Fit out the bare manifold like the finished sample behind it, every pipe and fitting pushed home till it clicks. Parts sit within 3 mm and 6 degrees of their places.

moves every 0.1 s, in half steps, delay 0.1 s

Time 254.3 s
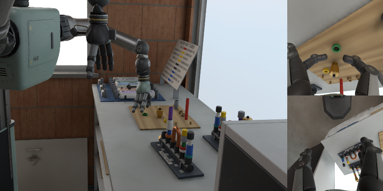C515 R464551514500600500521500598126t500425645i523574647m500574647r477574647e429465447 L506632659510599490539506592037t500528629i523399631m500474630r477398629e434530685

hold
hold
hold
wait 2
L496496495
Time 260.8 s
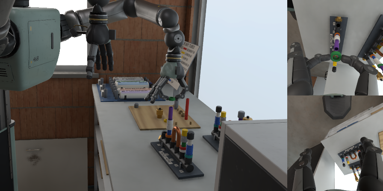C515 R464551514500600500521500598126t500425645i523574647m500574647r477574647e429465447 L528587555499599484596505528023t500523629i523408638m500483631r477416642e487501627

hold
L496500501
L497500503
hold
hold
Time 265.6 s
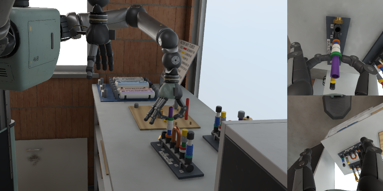C515 R464551514500600500521500598126t500425645i523574647m500574647r477574647e429465447 L528607555501599485596503529024t500523628i523408638m500482631r477416642e490511626

Lt500501500
L497496499t500502500m500499500
L498484501t500504500m500497500
L496468508t500506500i500497497m500492500r500494497
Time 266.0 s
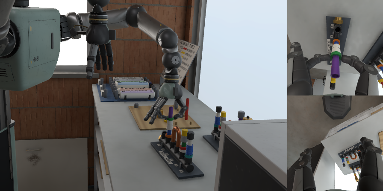C515 R464551514500600500521500598126t500425645i523574647m500574647r477574647e429465447 L528607555501599485596503529027t500525629i523408638m500480631r477416642e490511626

L489460531t500504500i500494495m500494499r500488493e486474528
L482460559500502500500t500501501i500492494m500496500r500487491
L476474586498502501500i500491493r500490493
L473492602496502499500t500499500
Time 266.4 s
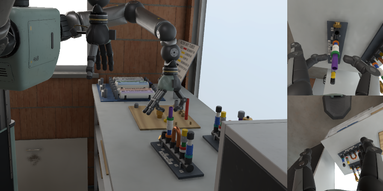C515 R464551513500600500521500598126t500425645i523574647m500574647r477574647e429465447 L526599564501599485596503528037t500529629i523405635m500474631r477404635e484507638

L472506606496504499500r500494495
L471514604498504501500i500497497r500494494
L473516604498504501500r500496496e445514577
L473516602496504499500r500497497e438516575
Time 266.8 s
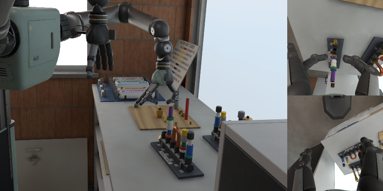C515 R464551514500600500521500598126t500425645i523574647m500574647r477574647e429465447 L520601587501598482597504526037t500528629i523399630m500474631r477400632e472510658

L470516600496504499500r500498498
L471518602496504499500
L471518602496504499500
L473516602496506499500
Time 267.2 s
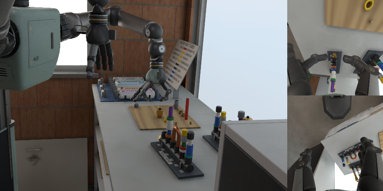C515 R464551514500600500521500598126t500425645i523574647m500574647r477574647e429465447 L514605610501597477597504522037t500528629i523398629m500474631r477402633e456517674

L473516602496506499500r500498498
L471518602496504501500
L471518602496504501500
L471516602496504499500r500497498
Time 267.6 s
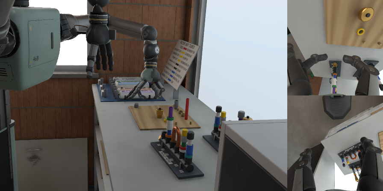C515 R464551514500600500521500598126t500425645i523574647m500574647r477574647e429465447 L509609633500596473598505518037t500528629i523398629m500474631r477403634e441524682

L472516600496504499500
L470516600496504499500r500496497
L471516602497504499500r500496496
L472516600497504499500
